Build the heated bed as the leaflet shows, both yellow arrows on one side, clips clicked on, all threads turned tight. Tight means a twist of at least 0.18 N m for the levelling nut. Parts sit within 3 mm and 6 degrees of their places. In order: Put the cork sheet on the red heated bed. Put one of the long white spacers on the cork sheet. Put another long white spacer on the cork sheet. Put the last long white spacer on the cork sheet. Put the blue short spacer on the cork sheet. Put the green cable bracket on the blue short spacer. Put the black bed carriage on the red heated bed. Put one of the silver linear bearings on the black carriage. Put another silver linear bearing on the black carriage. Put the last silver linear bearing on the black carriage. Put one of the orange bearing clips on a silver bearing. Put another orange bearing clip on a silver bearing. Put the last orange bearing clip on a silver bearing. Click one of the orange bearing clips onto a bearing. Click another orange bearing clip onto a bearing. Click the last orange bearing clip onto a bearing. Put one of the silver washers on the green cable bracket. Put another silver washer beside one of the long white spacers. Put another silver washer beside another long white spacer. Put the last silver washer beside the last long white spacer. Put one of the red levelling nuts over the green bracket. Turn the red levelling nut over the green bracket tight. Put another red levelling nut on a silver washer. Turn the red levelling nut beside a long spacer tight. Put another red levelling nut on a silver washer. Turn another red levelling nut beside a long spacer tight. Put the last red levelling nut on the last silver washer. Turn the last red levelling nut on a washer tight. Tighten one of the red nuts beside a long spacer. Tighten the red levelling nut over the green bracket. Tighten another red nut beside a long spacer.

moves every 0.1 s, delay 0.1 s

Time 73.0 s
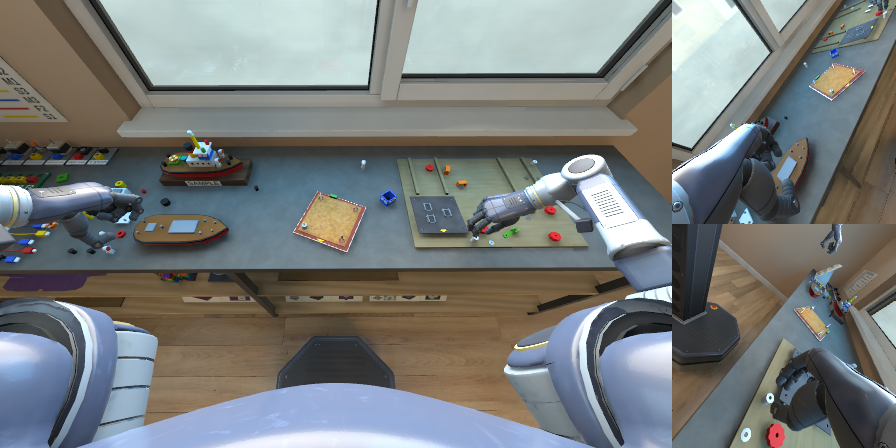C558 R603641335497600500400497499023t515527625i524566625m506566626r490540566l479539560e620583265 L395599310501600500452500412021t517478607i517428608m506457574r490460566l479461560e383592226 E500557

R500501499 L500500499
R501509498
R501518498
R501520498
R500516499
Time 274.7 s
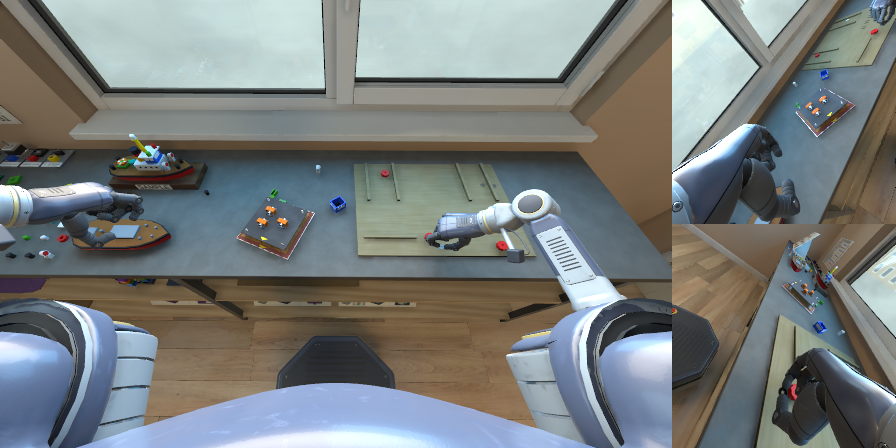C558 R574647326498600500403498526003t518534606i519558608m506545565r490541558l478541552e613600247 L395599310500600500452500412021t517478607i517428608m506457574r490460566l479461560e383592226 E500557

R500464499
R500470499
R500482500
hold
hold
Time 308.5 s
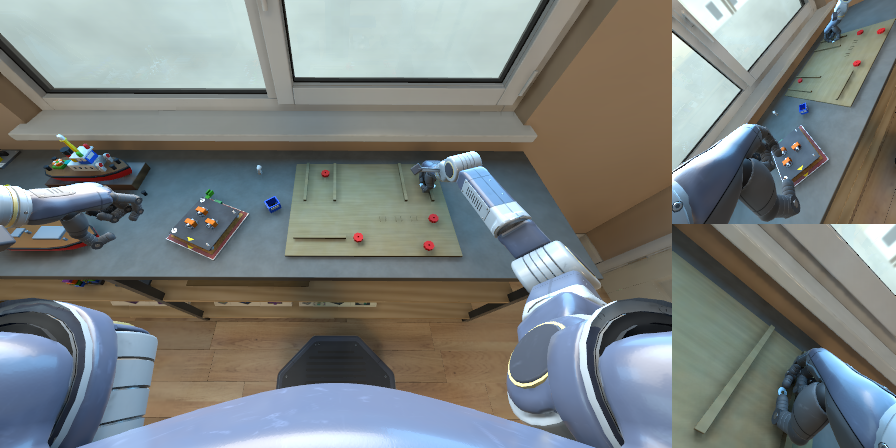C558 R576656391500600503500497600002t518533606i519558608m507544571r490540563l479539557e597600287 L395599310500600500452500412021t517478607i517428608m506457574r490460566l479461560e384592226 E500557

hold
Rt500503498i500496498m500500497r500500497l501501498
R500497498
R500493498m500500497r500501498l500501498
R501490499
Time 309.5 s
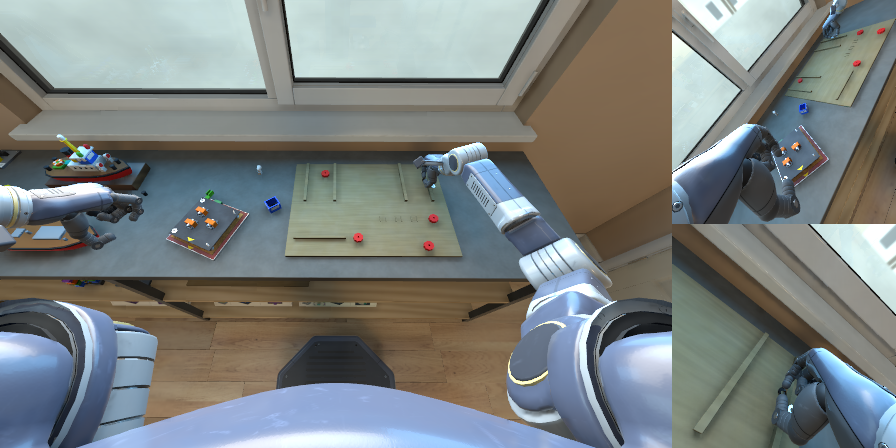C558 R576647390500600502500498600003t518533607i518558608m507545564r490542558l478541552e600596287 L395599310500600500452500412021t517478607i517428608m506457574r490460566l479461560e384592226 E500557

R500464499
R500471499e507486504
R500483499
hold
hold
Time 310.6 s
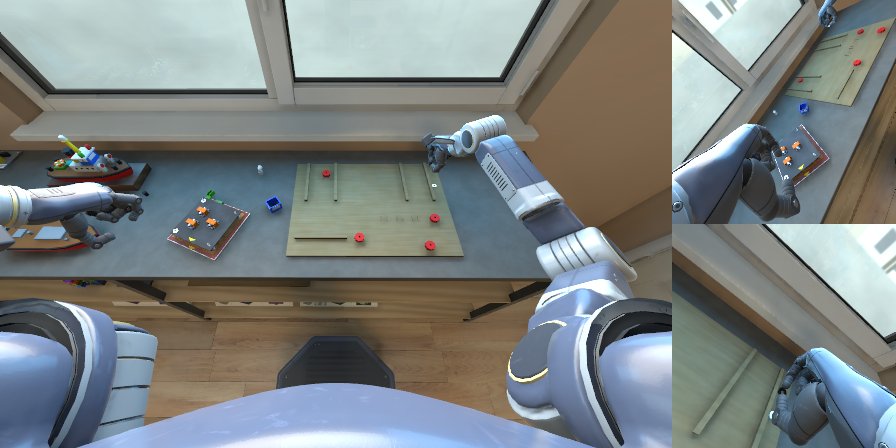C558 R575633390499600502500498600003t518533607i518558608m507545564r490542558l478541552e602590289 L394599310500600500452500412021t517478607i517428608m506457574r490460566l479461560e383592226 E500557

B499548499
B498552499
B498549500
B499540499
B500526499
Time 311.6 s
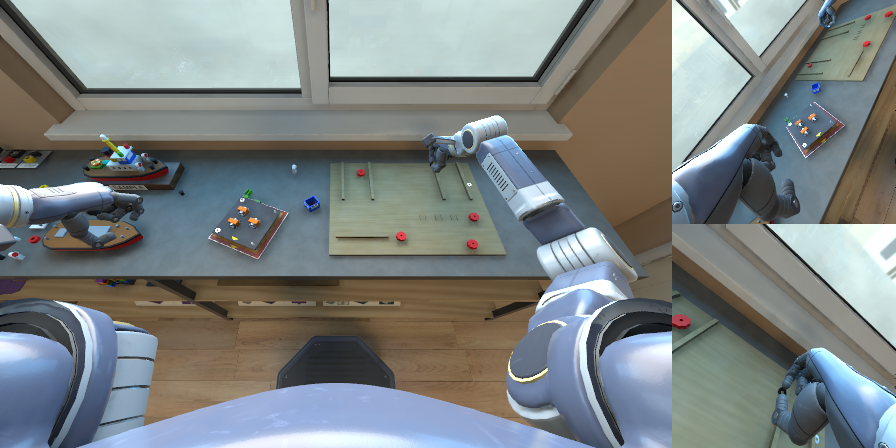C558 R576633390500600502500498600003t518533607i518558608m507545564r490542558l478541552e602590289 L394599310500600500452500412021t517478607i517428608m506457574r490460566l479461560e382592226 E500557

hold
hold
hold
hold
R489499496500496500500t499502499i501496498m500500501r500500501
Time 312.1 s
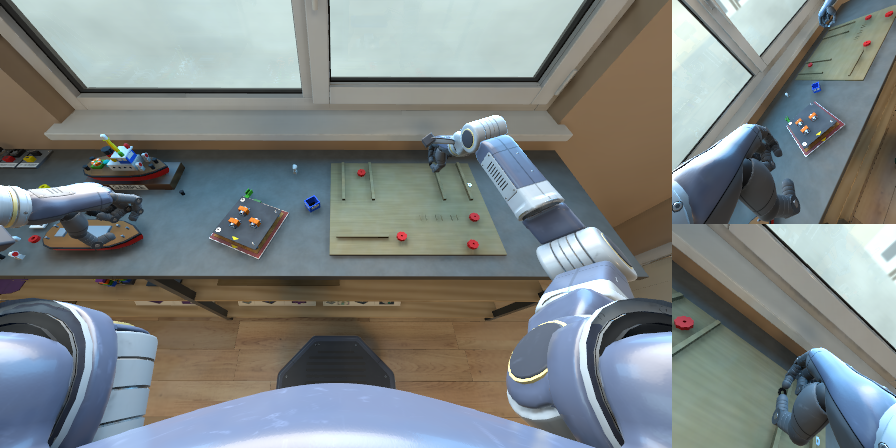C558 R576633390500600502499498600003t518533607i518558608m507545564r490543557l478541552e602590289 L395599310500600500452500412021t517478607i517428608m506457574r490460566l479461560e383592226 E500557

R475499492500493500500t499501499i501497498m500499502r500499502l501499501
R462500489500492500500m500499503l501499502
R454499487500492500500r500499502e493504504
R449499485500491500500e492503506
R449499485500491500500e490503508
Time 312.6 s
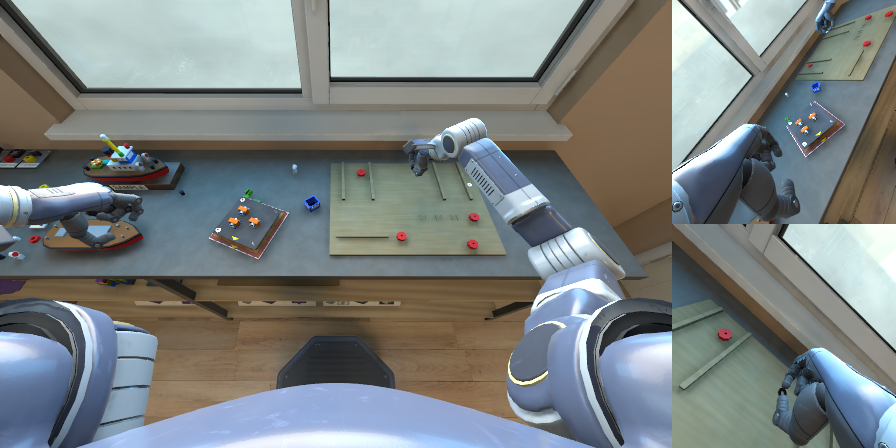C558 R555632385500600502485498599002t517533607i519557608m507544567r490541560l479540554e600593290 L395599310500600500452500412021t517478607i517428608m506457574r490460566l479461560e384592226 E500557

R449500485500491500500e488503510
R449499485500492500500e486502511
R449499485500492501500e484502512
R449499485500491501500e483500513
R450500485500491500500e481500515
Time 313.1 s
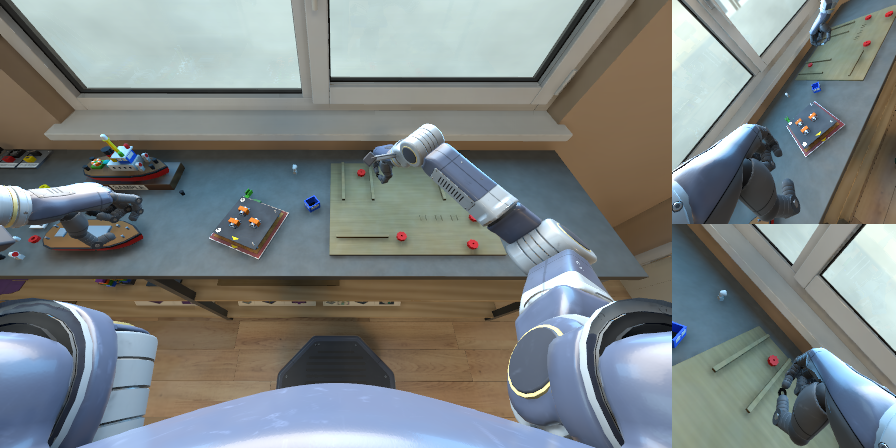C558 R530632378499600502470498595002t517533607i519557608m507544567r490541560l479540554e594594295 L395599310500600500452500412021t517478607i517428608m506457574r490460566l479461560e384592226 E500557

R450499485500492500500e479499516
R450499486500492501500e476499516
R450499486500491501500e474498515
R450500485500491500500e473497515
R450499485500492500500e471496515
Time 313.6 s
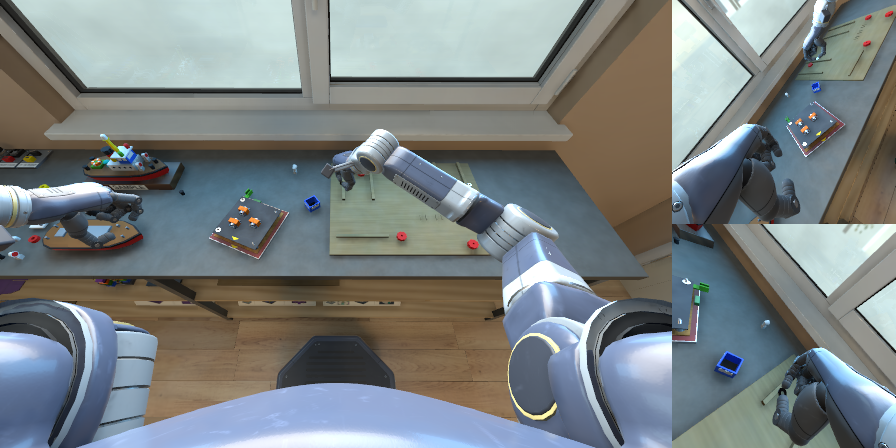C558 R499632369499600502454498589002t517533607i519557608m507544567r490541560l479540554e579593305 L395599310500600500452500412021t517478607i517428608m506457574r490460566l479461560e384592226 E500557

R450499485500492500500e469495514
R450499486500492500500e467494513
R449499485500491501500e466495511
R450499485501491501500e465495509
R450500486501492500500e463494507
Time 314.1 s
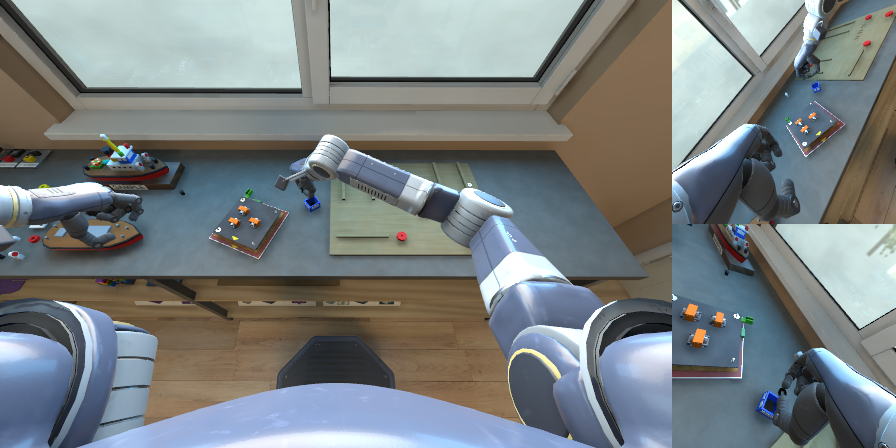C558 R471632361499600501440498580002t517533607i519557608m507544567r490541560l479540554e561590311 L395599310501600500452500412021t517478607i517428608m506457574r490460566l479461560e384592226 E500557

R452503486500492500500t501502498i500498499m500500501l500500501e462494505
R463514488500492501500
R476524492501492501500
R490525496500495501500
R498519499500498501500i501496499
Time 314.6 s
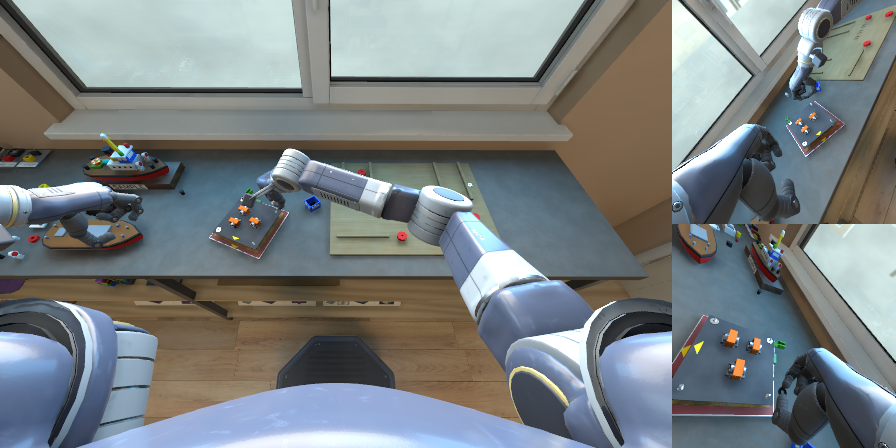C558 R454640357499600501430498571002t518534606i518558608m507544568r490541560l478540555e548590312 L395599310501600500452500412021t517478607i517428608m506457574r490460566l479461560e384591226 E500557

R501510499m500500499l501500499
hold
Ri500496498r500500499
hold
hold
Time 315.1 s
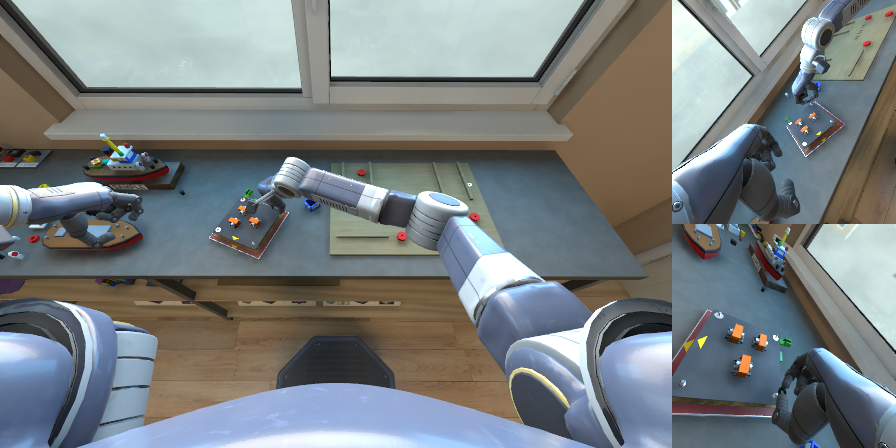C558 R453644357498600501429498571002t518534606i518558609m507544567r490541560l479540554e547592310 L395599310501600500452500412021t517478607i517428608m506457574r490460566l479461560e384591226 E500557

hold
R502499499
R503499499
hold
hold
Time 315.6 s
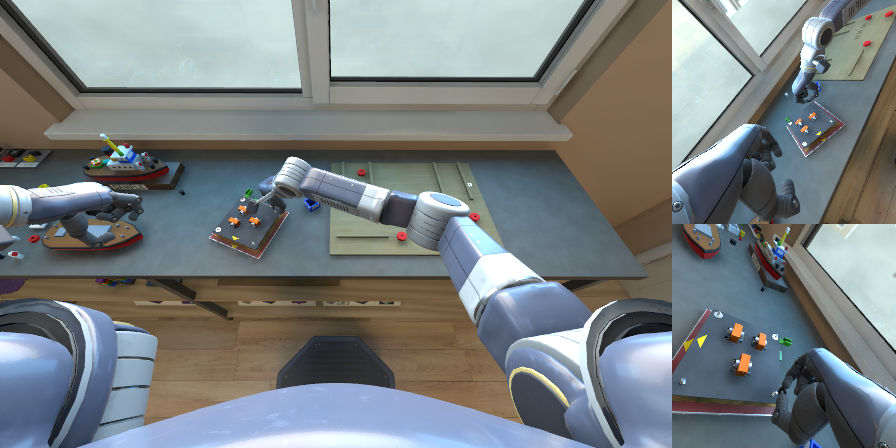C558 R454644357498600501429498571002t518534606i518558609m507544567r490541559l479540554e548592310 L395599310501600500452500412021t517478607i517428608m506457574r490460566l479461560e384591226 E500557

hold
R500502500501499500500
R499506500502499499500
R499507500503500499500
R499506500
R500505500
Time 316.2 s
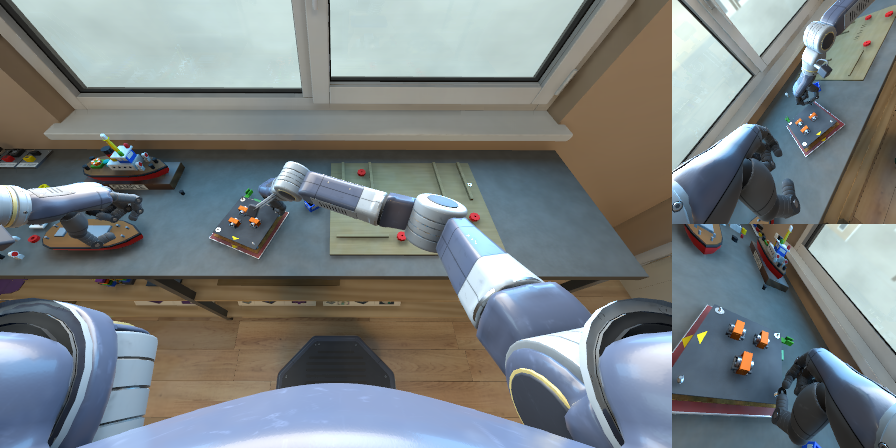C558 R453646357499600504429496570002t518534606i518558609m507544567r490541559l479540554e547593310 L395599310501600500452500412021t517478607i517428608m506457574r490460566l479461560e384591226 E500557

R500504499501500500500
R501503499
R501502499t499501499i501495497
R501502499
R501503499
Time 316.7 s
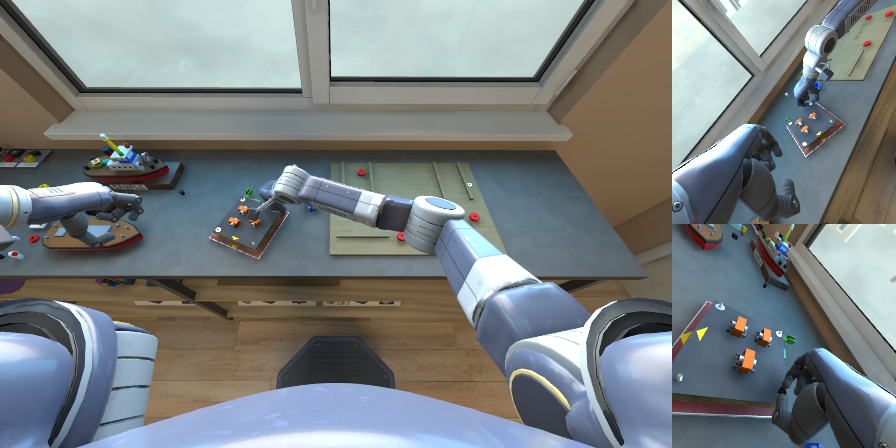C558 R453648357499600505429496570002t518533606i518558608m507544567r490541559l479540554e546594309 L395599310501600500452500412021t517478607i517428608m506457574r490460566l479461560e384591226 E500557

hold
hold
hold
R501500499
R501502499t499501499i501497498
Ri500499500
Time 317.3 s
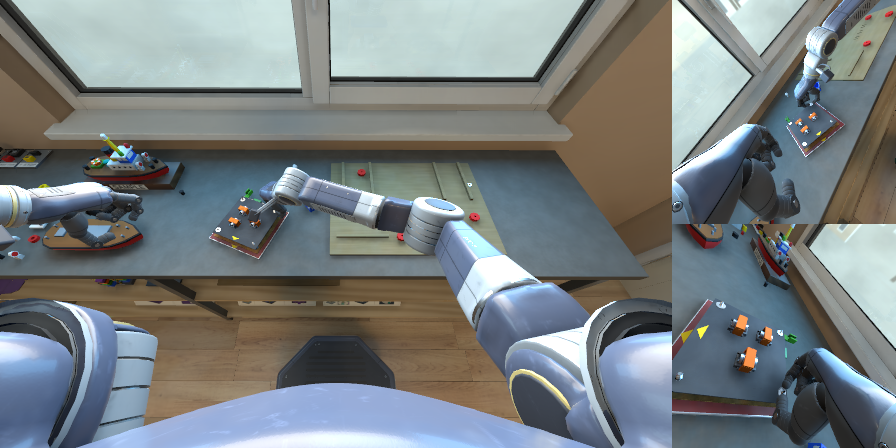C558 R453650357499600505429496570002t518533607i518557608m507544567r490541559l479540554e546594309 L395599310501600500452500412021t517478607i517428608m506457574r490460566l479461560e384591226 E500557

Rt500499500i500501500
Rt500497500i499502500
Rt501496500i500504500
Rt500497500i499506500m500500502r500500502l500500502
Rt500499500m500500505r500498503l500498503
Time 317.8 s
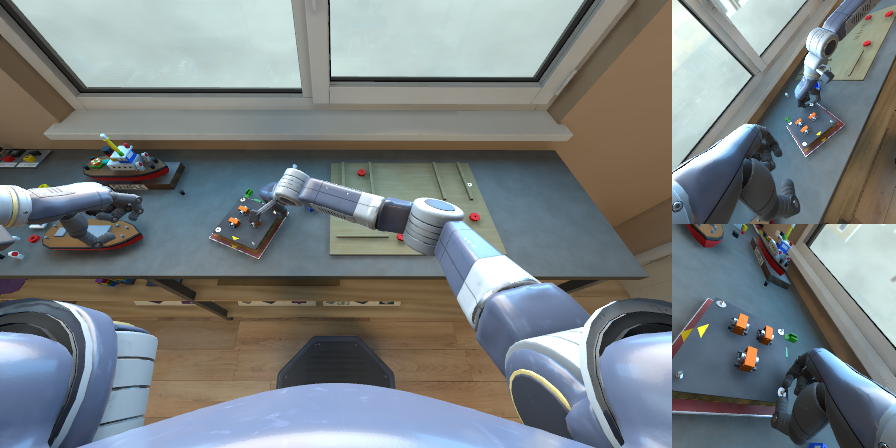C558 R453650357499600505429496570007t518530606i518560608m507544567r490541559l479540554e546594309 L395599310501600500452500412021t517478607i517428608m506457574r490460566l479461560e384591226 E500557

Rm500500506r500498503
Rr500499503l501499503
hold
Rm499500501r500500502
Rr500500502l500500501
Rl500500501
R501498499r500501501
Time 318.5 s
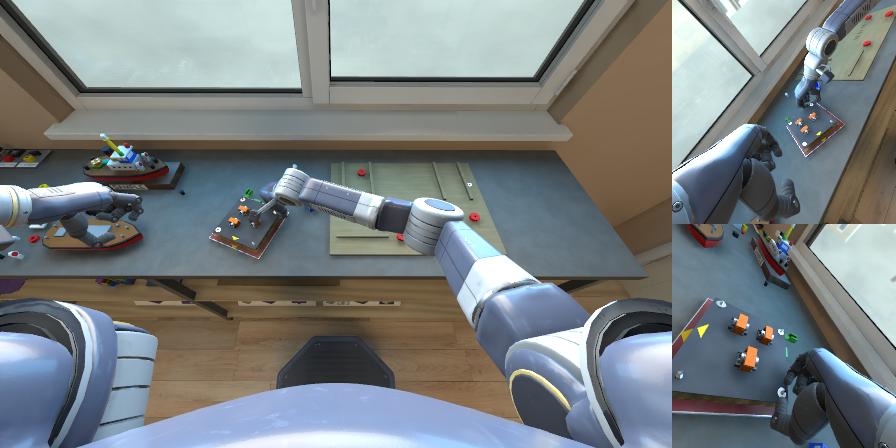C558 R453650357499600505429496570009t517530606i517564608m506544574r490540565l479539559e546594309 L395599310501600500452500412021t517478607i517428608m506457574r490460566l479461560e384591226 E500557

R501491499e500493504
R501481499
R501472499
R500466499
R500468499
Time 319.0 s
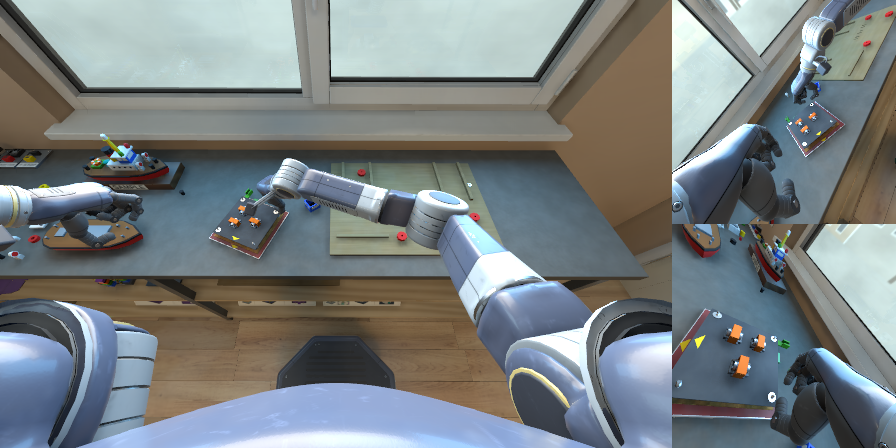C558 R453639357499600505429496570009t517530606i517564608m506544574r490540566l479539559e547590311 L395599310501600500452500412021t517478607i517428608m506457574r490460566l479461560e384592226 E500557

R501475499
R501486499
R501495499
R501499499
hold
B500499500
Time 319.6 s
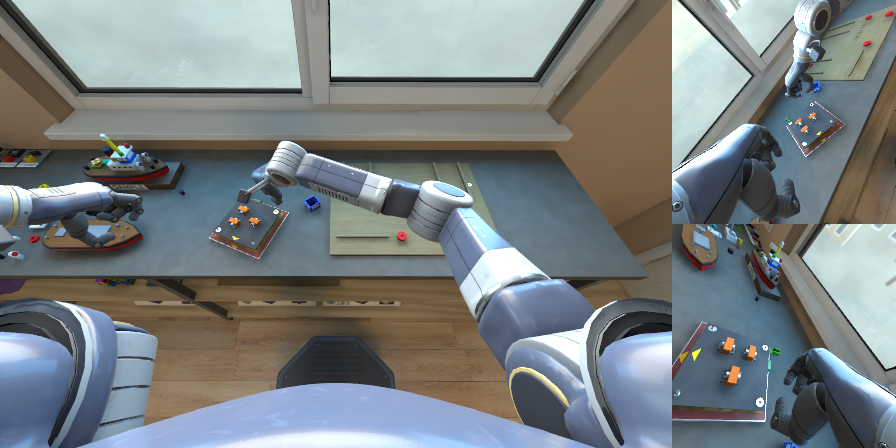C558 R453632357499600505429496570009t517530606i517564608m506544574r490540566l479539559e547587313 L395599310501600500452500412021t517478607i517428608m506457574r490460566l479461560e384592226 E500557

B500492500
B500478500
B500462500
B500451500
B500445500
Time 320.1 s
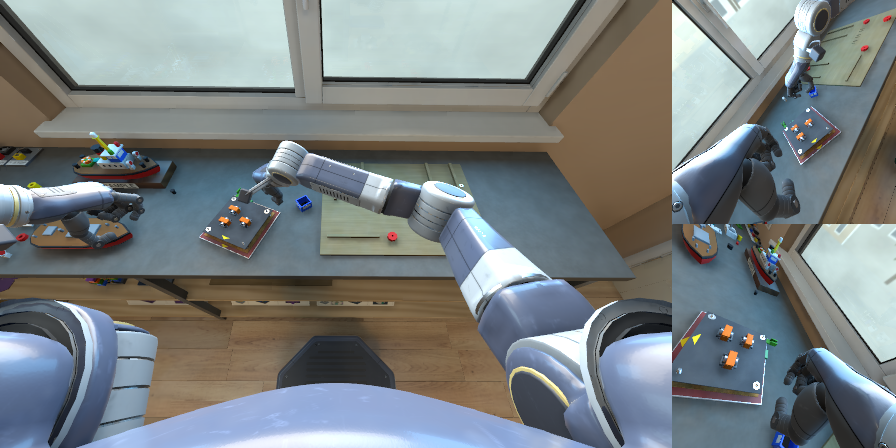C558 R454632357500600505429496570009t517530606i517564608m506544574r490540566l479539559e547587313 L396600310501600500452500412021t517478607i517428608m506457574r490460566l479461560e383591226 E500557

B500445500
B500450500
B500460500
B501473500
B501488500
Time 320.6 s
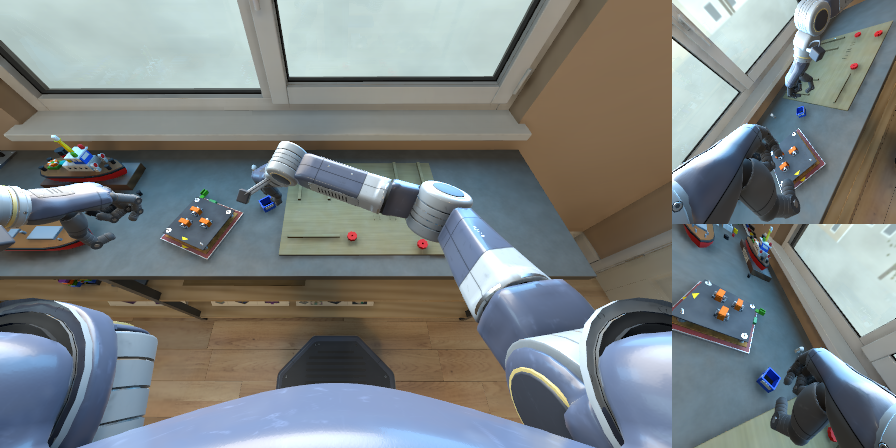C558 R452632357499600505429496570009t517530606i517564608m506544574r490540566l479539559e544587313 L394599310500600500452500412021t517478607i517428608m506457574r490460566l479461560e381592226 E500557

hold
hold
hold
hold
hold
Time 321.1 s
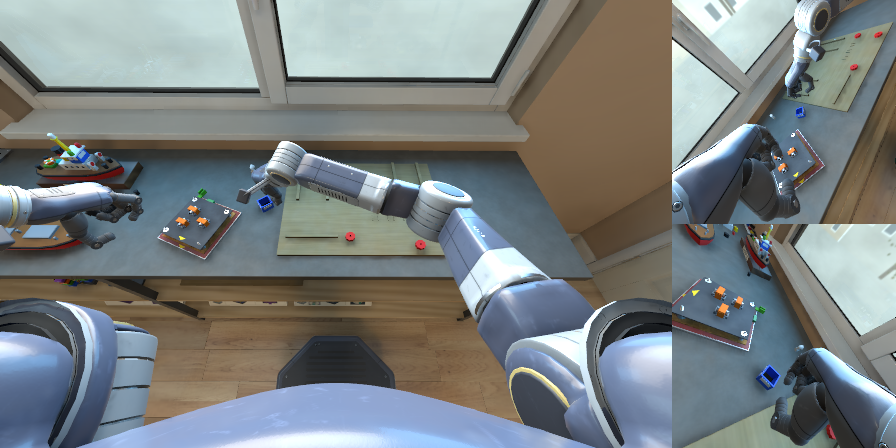C558 R453632357499600505429496570009t517530606i517564608m506544574r490540566l479539559e548587313 L395599310501600500452500412021t517478607i517428608m506457574r490460566l479461560e385592226 E500557

hold
hold
hold
hold
R512499502500503500500
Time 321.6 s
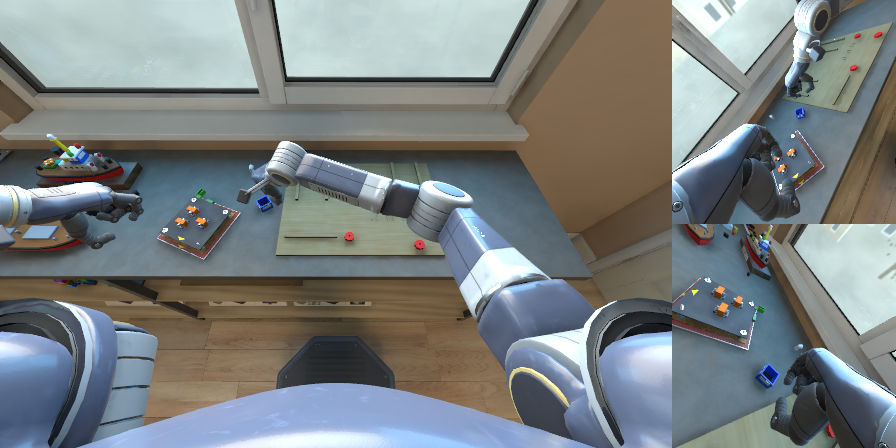C558 R453632357499600505429496570009t517530606i517564608m506544574r490540566l479539559e547587313 L395599310501600500452500412021t517478607i517428608m506457574r490460566l479461560e384592226 E500557

R526499505500507500500t500498500i500502500
R538500509500508500500
R546499511500508500500e533506496
R550499512499508501500e536505494
R550500512499508500500e535505492
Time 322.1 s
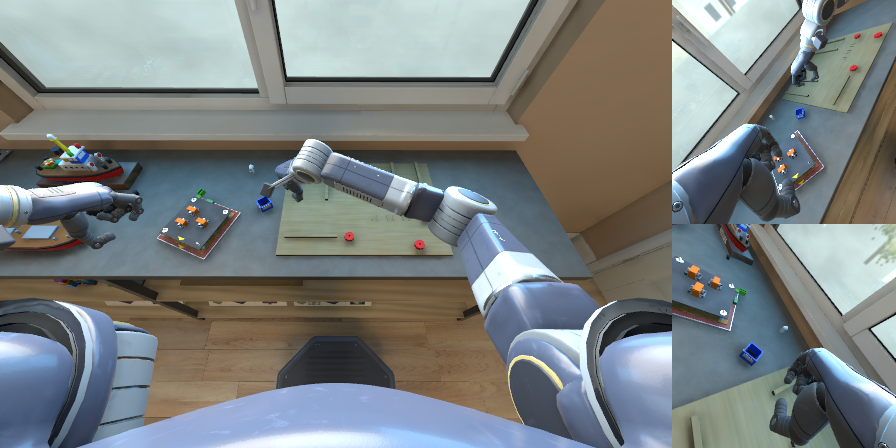C558 R473632363499600505440496580012t517528606i518566608m506544574r490540566l479539559e562591310 L395599310501600500452500412021t517478607i517428608m506457574r490460566l479461560e384592226 E500557

R550499512500507500500e532505490
R550499512500507500500e531505489
R551499512499508500500e529504488
R551500512499508500500e527504487
R550499512500508500500e526503486
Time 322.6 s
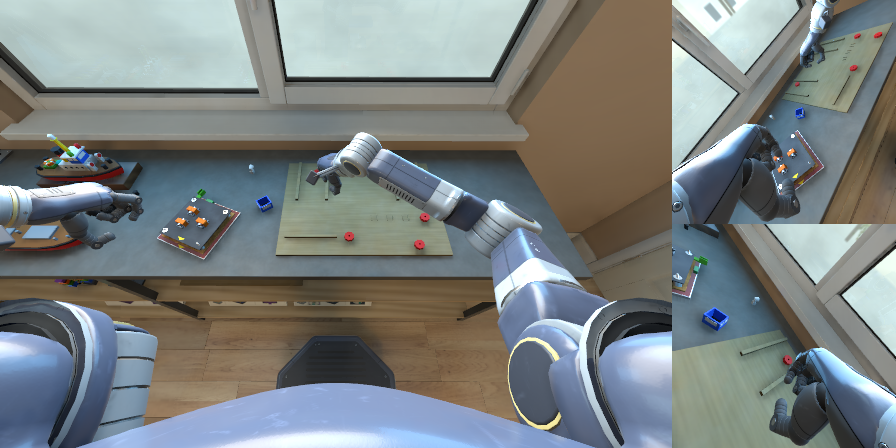C558 R497632369500600504451496587012t517528606i518566608m506544574r490540566l479539559e577593305 L395599310501600500452500412021t517478607i517428608m506457574r490460566l479461560e384592226 E500557

R550499511500508500500e524502486
R550500512500508500500e522501486
R550500512499508500500e520500487
R551499512499507500500e519499487
R551499513500508500500e518498488
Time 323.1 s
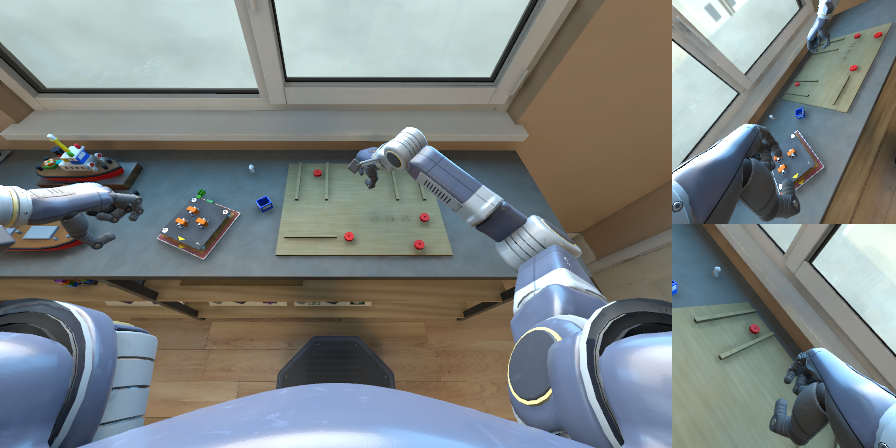C558 R527632377500600503465497594012t517528606i518566608m506544574r490540566l479539559e592594296 L395599310501600500452500412021t517478607i517428608m506457574r490460566l479461560e384592226 E500557

R550499512500508500500
R550499512500508500500
R550499512500508500500
R550499512500508500500e512495492
R550500512500508500500
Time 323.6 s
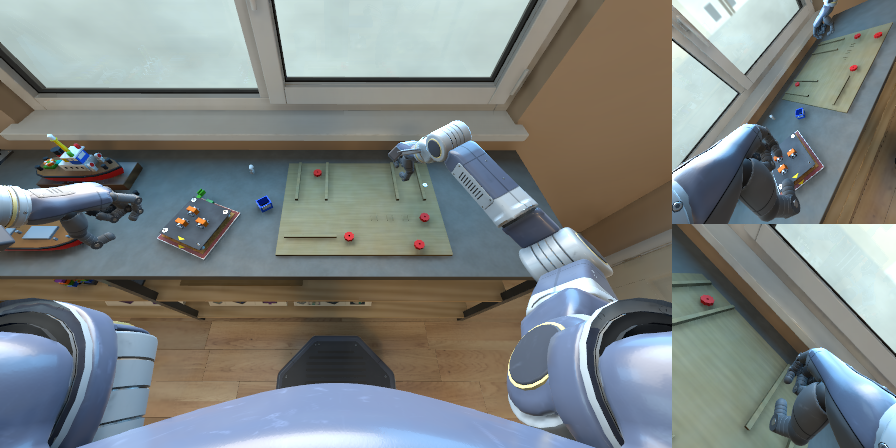C558 R555632384500600503480497598012t517528606i518566608m506544574r490540566l479539559e600593290 L395599310501600500452500412021t517478607i517428608m506457574r490460566l479461560e384592226 E500557

R550501512500507500500
R548507511500507500500
R543515510500508500500
R529525507500508500500e498504498
R515531503500508500500e495507499
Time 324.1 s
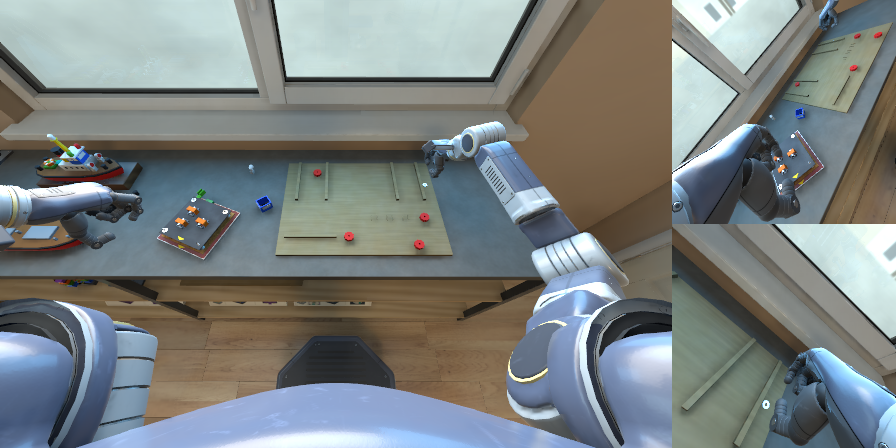C558 R578639390500600502494498600012t517528606i518566608m506544574r490540566l479539559e601593288 L395599310500600500452500412021t517478607i517428608m506457574r490460566l479461560e383592226 E500557

R505528500
R501520499500502500500
R500509499
hold
hold
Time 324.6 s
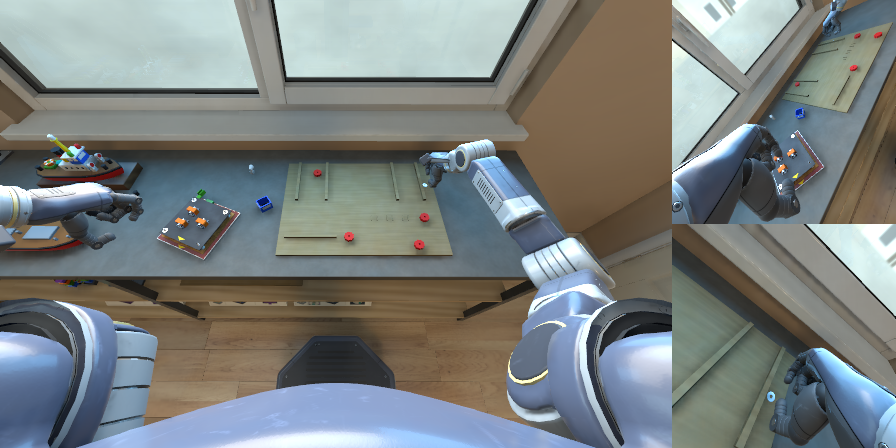C558 R579648390500600502499498600012t517528606i518566608m506544574r490540566l479539559e599596287 L395599310500600500452500412021t517478607i517428608m506457574r490460566l479461560e384592226 E500557

hold
hold
hold
R499500499
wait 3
R500509499501501500500
R500518498
